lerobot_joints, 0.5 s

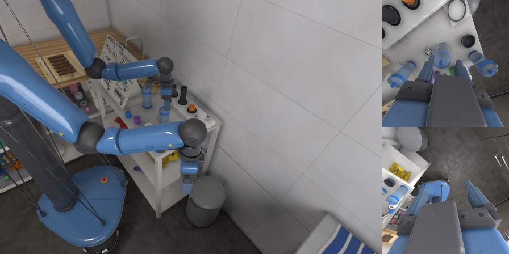R joints 9 30 85 0 -115 -9, 591 -300 270, 0 0 -100, 0 -100 0, 94. L joints -5 11 96 0 -102 1, 518 176 177, 9 0 -100, -7 -100 -1, 51. Torso joints 845. Base. Camera 523 -698 931, 10 69 -72, 99 -4 11
{"right_j1.pos": 9.3, "right_j2.pos": 30.2, "right_j3.pos": 84.5, "right_j4.pos": 0.0, "right_j5.pos": -114.7, "right_j6.pos": -9.3, "right_grip.pos": 100, "left_j1.pos": -5.4, "left_j2.pos": 11.1, "left_j3.pos": 96.2, "left_j4.pos": -0.4, "left_j5.pos": -102.3, "left_j6.pos": 1.2, "left_grip.pos": 55, "t1.pos": 845.0, "forward.pos": 0.0, "left.pos": 0.0, "turn_left.pos": 0.0}

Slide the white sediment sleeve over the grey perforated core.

{"right_j1.pos": 9.3, "right_j2.pos": 30.2, "right_j3.pos": 84.5, "right_j4.pos": 0.0, "right_j5.pos": -114.7, "right_j6.pos": -9.3, "right_grip.pos": 100, "left_j1.pos": -19.2, "left_j2.pos": 4.5, "left_j3.pos": 101.5, "left_j4.pos": -0.3, "left_j5.pos": -105.9, "left_j6.pos": 3.8, "left_grip.pos": 55, "t1.pos": 845.0, "forward.pos": 0.1, "left.pos": -0.1, "turn_left.pos": 0.0}
